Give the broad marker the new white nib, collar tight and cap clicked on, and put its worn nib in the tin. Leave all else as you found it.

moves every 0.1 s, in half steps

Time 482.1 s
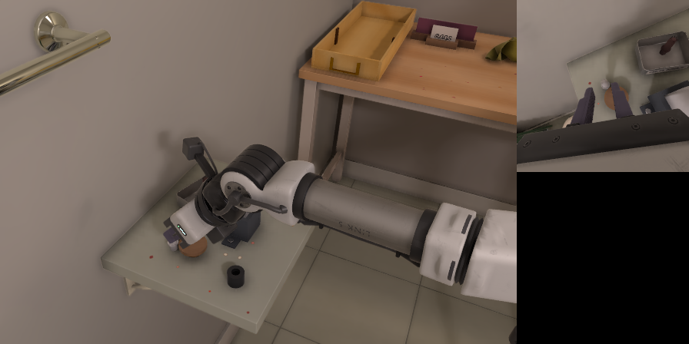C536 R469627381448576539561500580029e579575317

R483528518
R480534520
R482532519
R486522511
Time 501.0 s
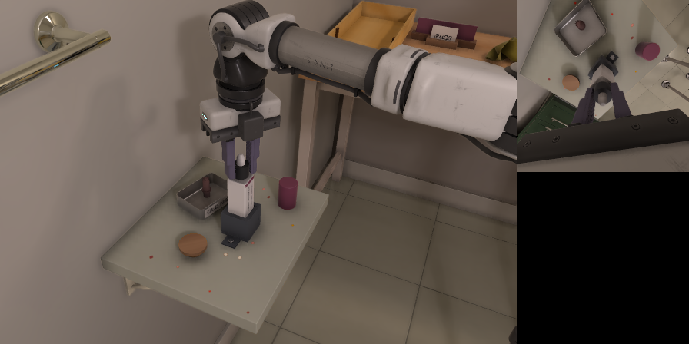C536 R494610397500600500594500535027e570554349

R498506501502626499500
R500506500502626499500
R501506502502626499500
R501506502500624497500
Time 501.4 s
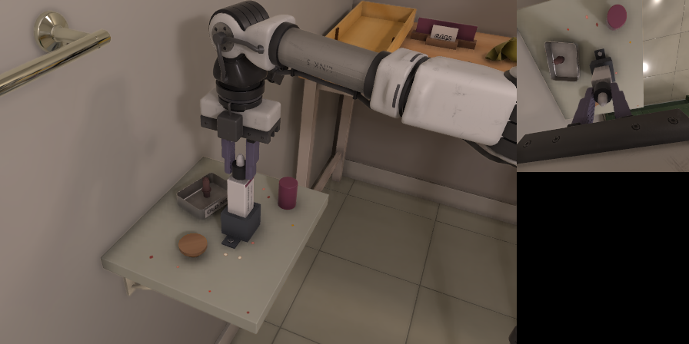C536 R494610397499600500586501450027e570555348

R501504502500624497500
R501504502500626497500
R500506500502626499500
R500506500499624498500
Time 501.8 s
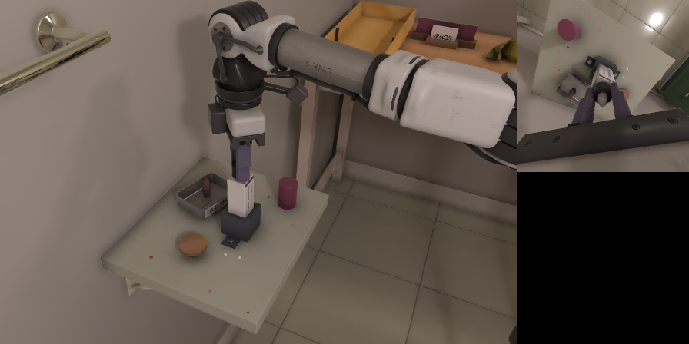C536 R494610397499600500516500401027e570556349

R502504499499616498510
R502504499499576498508
R502504499499532498500
hold
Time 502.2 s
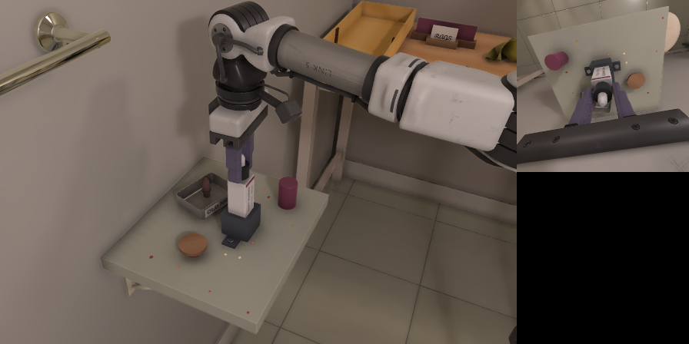C536 R494610397500600500461500408037e570556348

R500502500500492500500
R500500500500450500500
R500500500500406500500
R500500500500382500500
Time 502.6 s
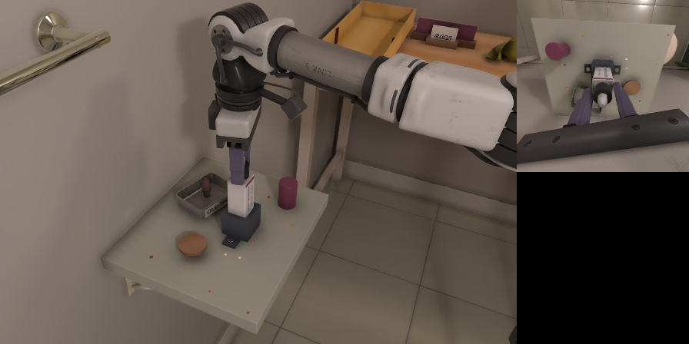C536 R494610397500600500494500400035e570556349

R500500500500378500500
R500498500500376500500
R500498500498376501500
R500500500498376501500
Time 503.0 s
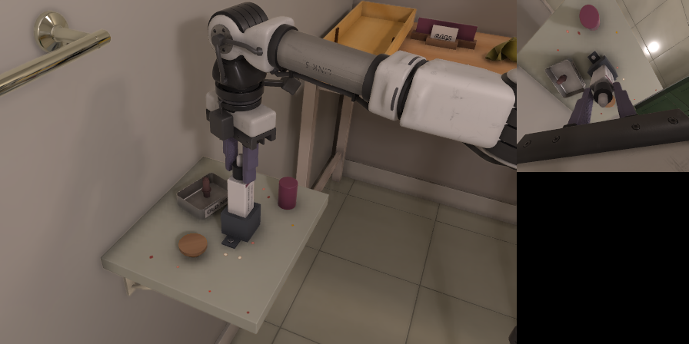C536 R494610397500600500573500432035e570555349

R500502500500378500500
R500500500500378500500
R500500500500376500500
R500500500500376500500
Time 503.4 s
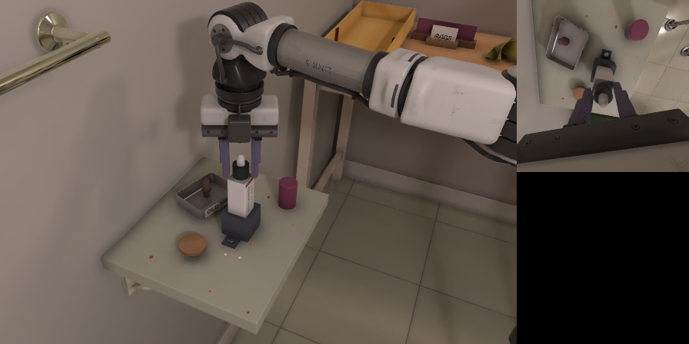C536 R494610397500600500599500513035e570555349

R500500500500376500500
R500500500498376501500
R500500500498376501500
R500500500498378501500
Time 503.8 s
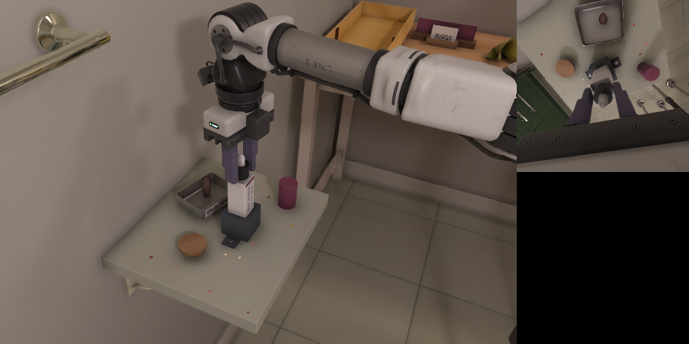C536 R494610397500600500552500585035e570554349

R500500500500378500500
R500500500500376500500
R500500500500376500500
R500500500498376501500
